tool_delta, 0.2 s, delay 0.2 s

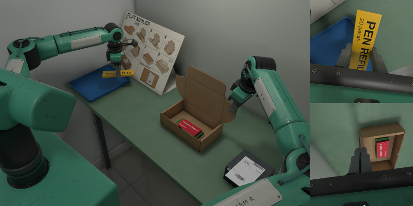R 271 663 737, -19 96 19, -72 0 -69, 2. L -195 734 1098, 0 100 -1, 7 -1 -100, 39. Base. Camera 826, -2 65 76, 100 3 0

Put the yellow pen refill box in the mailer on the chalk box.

R500500500500500500498 L577584493499500553498 B500500500
